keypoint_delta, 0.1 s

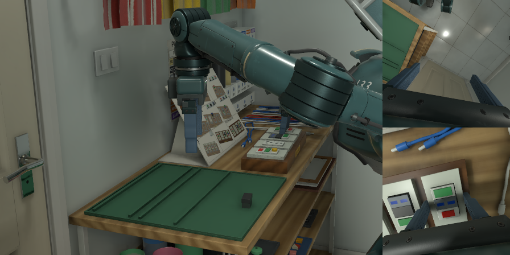R 332 520 1901, -14 99 4, 34 1 94, 71. L -2 273 963, 0 100 0, -9 0 -100, 110. Base. Camera 1396, -1 26 97, 100 3 0

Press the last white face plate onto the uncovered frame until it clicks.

R500500500496500490504500511 L500500500 B500500500
